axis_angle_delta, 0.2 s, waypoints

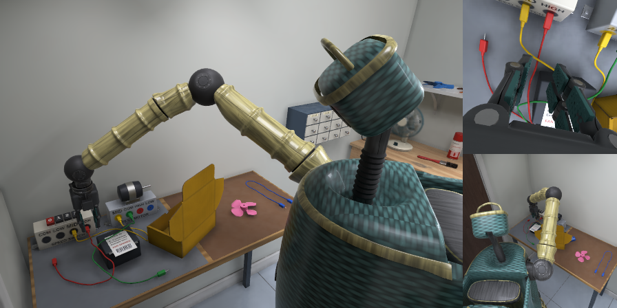R 890 -88 132, 10 -8 -99, -61 -79 0, 34. Base. Camera 142 582 820, 29 -86 -42, -94 -33 3

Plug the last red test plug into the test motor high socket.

position: 2.2 4.4 -1.1; rotation: 0.73 -0.09 -0.67 0.7
base: 0.0 0.0 0.0
